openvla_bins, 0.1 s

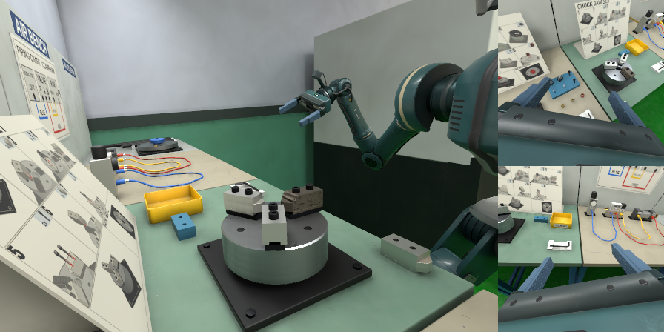R 146 -169 876, -84 51 -18, -46 -50 74, 110. L 255 -101 115, -75 61 25, 22 -11 97, 110. Base. Camera 263, -6 -97 -24

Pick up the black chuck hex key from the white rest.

128 128 128 128 128 128 255 128 128 128 128 128 128 255 138 137 129
